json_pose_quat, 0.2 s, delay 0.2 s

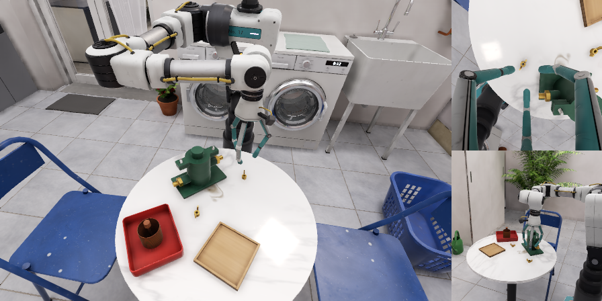R 371 88 110, 6 1 -100, 36 -93 1, 54, tips 0 -33 200, 29 16 199, -29 17 199. Camera 911 157 594, -73 -18 -65, -27 96 4
{"arm": {"position": [0.371, 0.088, 0.110], "rotation": [0.000, 0.983, 0.183, 0.029], "gripper": 0.054, "thumb": [0.000, -0.033, 0.200], "index": [0.029, 0.016, 0.199], "middle": [-0.029, 0.017, 0.199]}}

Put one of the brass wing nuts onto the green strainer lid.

{"arm": {"position": [0.368, 0.095, 0.046], "rotation": [0.001, 0.995, 0.098, 0.000], "gripper": 0.053}}
